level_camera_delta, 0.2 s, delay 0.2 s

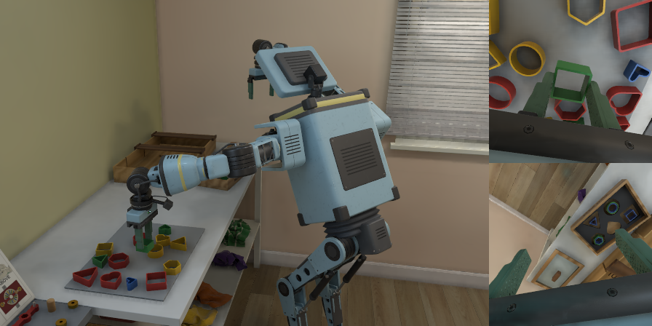R 79 430 2063, 0 100 0, -80 0 -60, 110. L -314 743 1291, 0 100 -1, -31 -1 -95, 42. Base. Camera 841, 0 35 94, 100 -1 0

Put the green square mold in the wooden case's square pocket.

R500500500 L521498604501501499495 B500500500
